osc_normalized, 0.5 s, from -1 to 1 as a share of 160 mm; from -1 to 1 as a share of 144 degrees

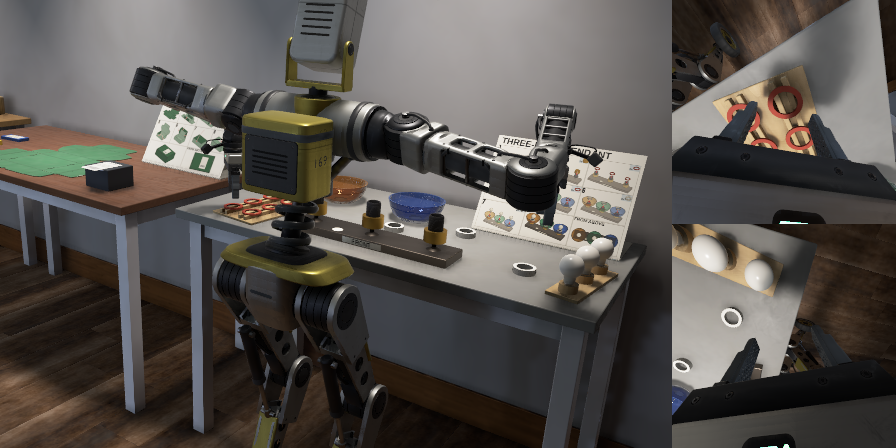R 250 -470 198, 0 0 -100, -90 -44 0, 74. L 285 458 71, 0 0 -100, 66 75 -1, 72. Base. Camera -1179 -831 599, 81 51 -30, 54 -84 5

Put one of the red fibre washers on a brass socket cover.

[0.000, 0.000, 0.000, 0.000, 0.000, 0.000, -0.34, 0.008, 0.008, -0.214, 0.001, -0.001, 0.000, -0.31, 0.000, 0.000, 0.000]
